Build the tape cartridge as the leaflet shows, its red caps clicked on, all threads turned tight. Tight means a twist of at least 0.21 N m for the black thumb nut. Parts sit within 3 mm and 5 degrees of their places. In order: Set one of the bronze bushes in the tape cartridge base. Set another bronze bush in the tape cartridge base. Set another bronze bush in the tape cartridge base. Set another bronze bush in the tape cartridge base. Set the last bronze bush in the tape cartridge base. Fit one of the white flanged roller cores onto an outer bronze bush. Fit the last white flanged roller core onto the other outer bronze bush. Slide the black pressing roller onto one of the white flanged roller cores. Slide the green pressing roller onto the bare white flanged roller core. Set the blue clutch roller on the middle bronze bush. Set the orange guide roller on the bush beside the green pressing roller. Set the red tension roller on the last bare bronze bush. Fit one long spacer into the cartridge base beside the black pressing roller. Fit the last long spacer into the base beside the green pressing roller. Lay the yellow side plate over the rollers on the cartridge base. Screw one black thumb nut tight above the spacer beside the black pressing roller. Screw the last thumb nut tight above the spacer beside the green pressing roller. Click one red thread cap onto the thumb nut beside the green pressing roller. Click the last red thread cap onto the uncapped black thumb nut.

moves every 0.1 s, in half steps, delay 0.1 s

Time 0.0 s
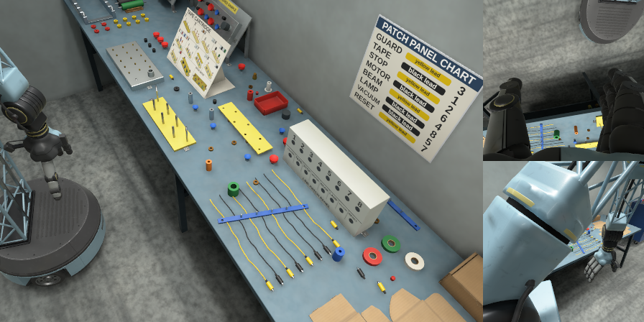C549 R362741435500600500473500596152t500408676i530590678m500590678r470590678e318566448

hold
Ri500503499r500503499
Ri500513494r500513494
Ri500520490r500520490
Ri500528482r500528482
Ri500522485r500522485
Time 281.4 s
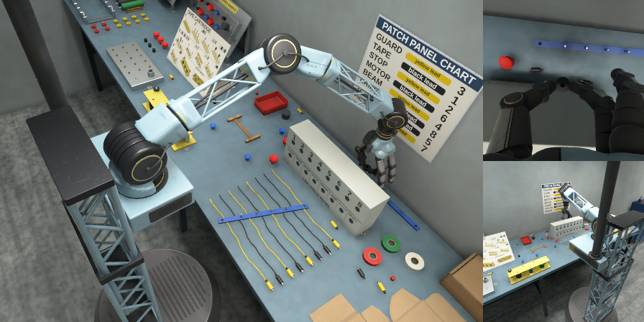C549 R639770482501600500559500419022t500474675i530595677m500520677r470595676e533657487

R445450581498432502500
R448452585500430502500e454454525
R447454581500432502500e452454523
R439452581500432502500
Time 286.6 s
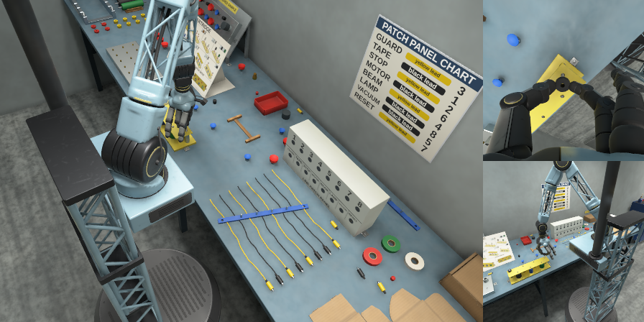C549 R453776536500600500464500407022t500474675i530595677m500520677r470595676e465600493

R500504500
R500506500
R500510500e492506510
R500514500e490508514
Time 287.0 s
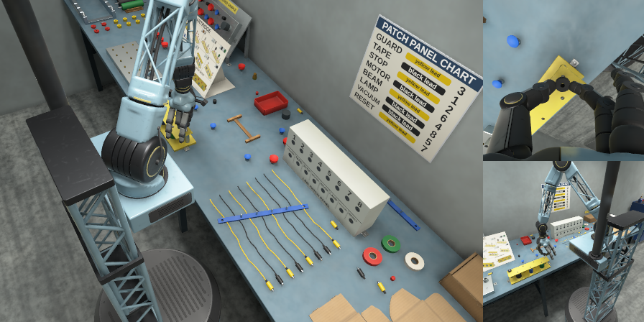C549 R454777536500600500464500407022t500474675i530595677m500520677r470595676e464601494

R500510500
hold
hold
hold
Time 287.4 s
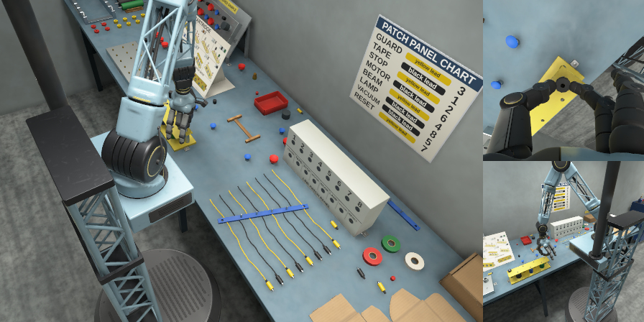C549 R454778536501600500464500407022t500475675i530595677m500520677r470595676e463601495

R498512500
R498520500
R500524500
R502518500
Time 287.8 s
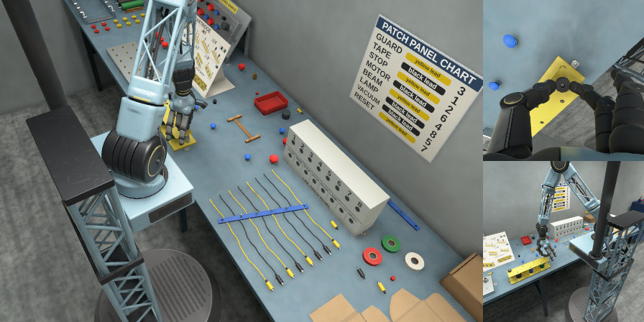C549 R453781536500600500464500407022t500475675i530595677m500520677r470595676e462603497

R502514498
R504512500500508500500
R504508500500550500500
R504502498500596500500
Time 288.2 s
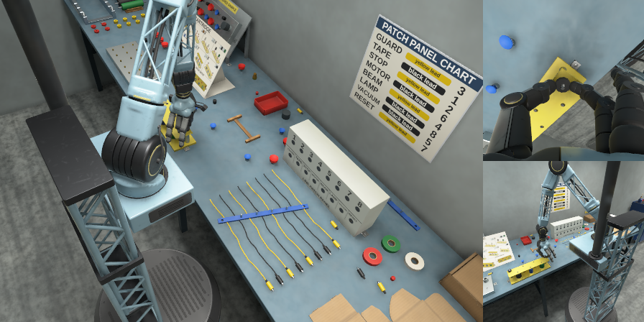C549 R453784536500600500459500409022t500475675i530595677m500520677r470595676e462605500

R504500498500622500500
R504500498500628498500
R504500496500628498500e444496507
R504500496500628498500
